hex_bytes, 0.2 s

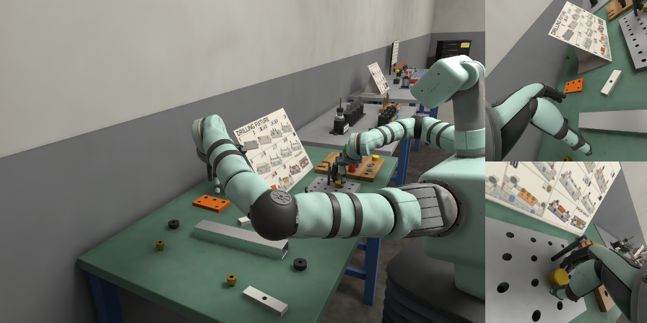R 342 544 1219, 0 100 1, -25 0 97, 33, tips 14 15 105, 20 61 106, 6 61 106. L -92 396 901, 0 100 0, 19 0 -98, 81, tips 13 10 103, 18 -89 104, 3 -90 105. Base. Camera 589, -1 34 94, 100 4 0

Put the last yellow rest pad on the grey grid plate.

80080266D80080080051D7F97AE800800868802800867801800800800800800800000800800800800800800800800800800800800
